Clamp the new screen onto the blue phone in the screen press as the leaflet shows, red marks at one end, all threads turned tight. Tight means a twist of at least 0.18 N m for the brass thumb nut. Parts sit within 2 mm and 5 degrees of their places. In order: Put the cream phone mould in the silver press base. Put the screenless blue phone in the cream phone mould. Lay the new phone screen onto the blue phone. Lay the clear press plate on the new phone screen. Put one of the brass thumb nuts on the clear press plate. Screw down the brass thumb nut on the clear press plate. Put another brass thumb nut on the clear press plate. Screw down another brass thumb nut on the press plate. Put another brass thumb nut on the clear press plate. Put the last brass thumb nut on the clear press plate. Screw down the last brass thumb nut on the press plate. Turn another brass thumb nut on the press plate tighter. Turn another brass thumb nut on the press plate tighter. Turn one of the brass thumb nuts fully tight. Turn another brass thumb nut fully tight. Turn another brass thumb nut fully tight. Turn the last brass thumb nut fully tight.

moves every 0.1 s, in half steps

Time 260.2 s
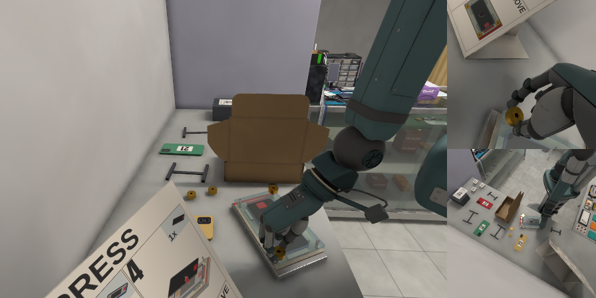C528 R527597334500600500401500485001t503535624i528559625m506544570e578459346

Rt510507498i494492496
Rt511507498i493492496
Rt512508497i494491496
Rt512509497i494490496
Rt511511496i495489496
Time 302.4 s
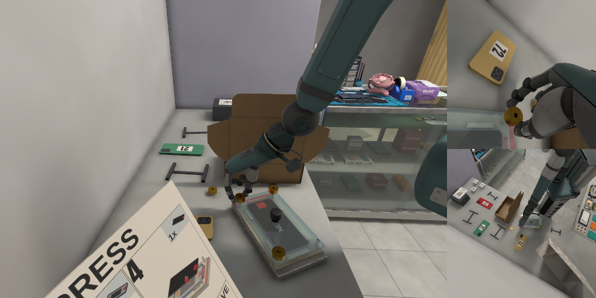C528 R511596374500600500402500520001t501536624i529559625m507545570e574463365

Rt510507499i495491497
Ri495491497
Rt510505499i495491497
Rt510506499i494491497
Rt511507498i494491496
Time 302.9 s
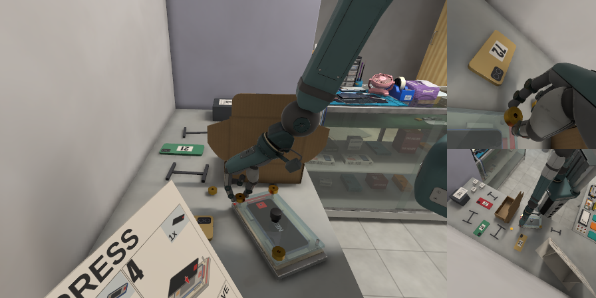C528 R511596374500600500402500520004t505533624i525560626m507545570e574463365

Rt511508497i493491496
Rt512509497i494490496
Ri495489496
Rt509512496
Rt504500500i497501500
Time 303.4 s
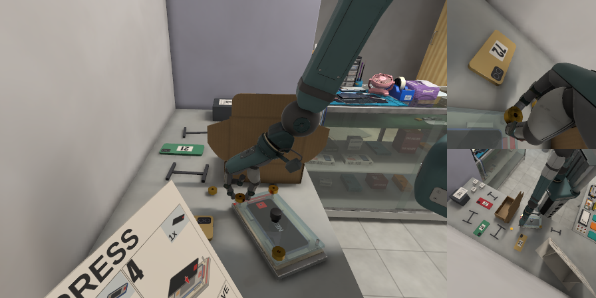C528 R511596374500600500402500520009t513529624i516563625m507545570e574463365

Rt503497500i499504500
Rt501496500i499505500
Rt498497500i503503500
Rt491500500i508500500
Rt486504500i513496500
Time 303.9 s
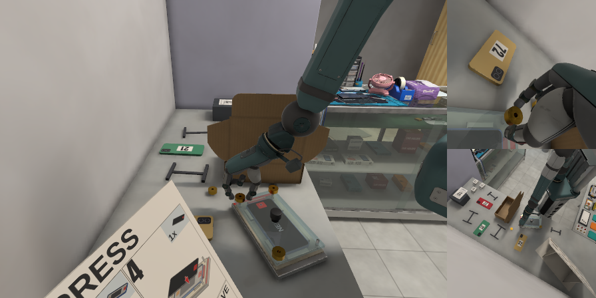C528 R511596374500600500402500520015t510526625i521567626m507545570e574463365

Rt487507500i513493500
Rt493508499i507492499
Rt502510499i499490498
Rt508512498i494488497
Rt509511499i493488497
